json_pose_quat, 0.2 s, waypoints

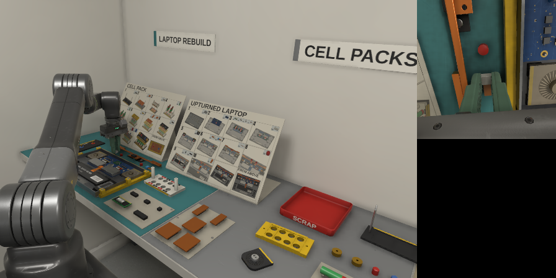R 584 545 20, 0 0 -100, -100 0 0, 13. Base. Camera -111 -556 553, 72 59 -35, 64 -77 3
{"arm": {"position": [0.584, 0.545, 0.020], "rotation": [0.001, -0.708, 0.707, 0.000], "gripper": 0.013}, "base": [0.000, 0.000, 0.000]}

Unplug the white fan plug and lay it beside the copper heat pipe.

{"arm": {"position": [0.584, 0.545, 0.017], "rotation": [0.000, -0.705, 0.709, 0.000], "gripper": 0.023}}
